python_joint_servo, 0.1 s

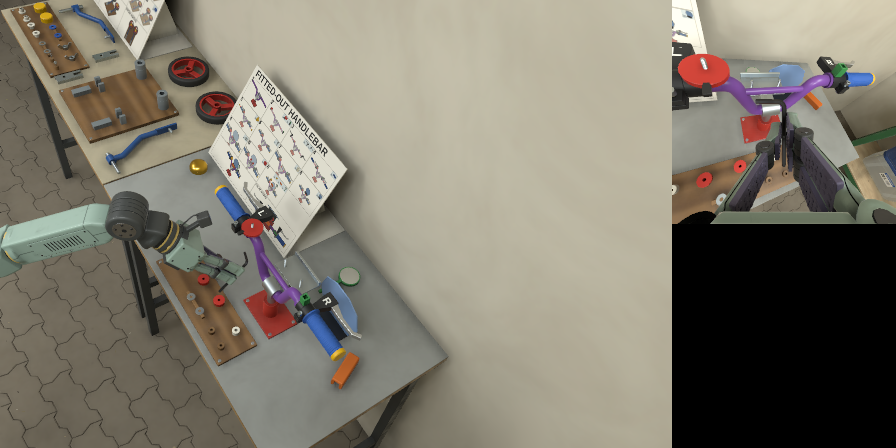R joints -78 87 64 109 82 66 -20, 782 106 212, 63 -43 -65, -30 -90 30, 5. Torso joints 598. Base. Camera 454 -502 1263, 44 45 -78, 82 -56 14
arm.servo_j([-1.365, 1.515, 1.116, 1.895, 1.432, 1.151, -0.351])
arm.gripper.move(0.005)
torso.move(0.598)
base.move(0.000, 0.000, 0.000)

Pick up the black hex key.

arm.servo_j([-1.360, 1.445, 1.092, 1.983, 1.505, 1.000, -0.719])
arm.gripper.move(0.000)
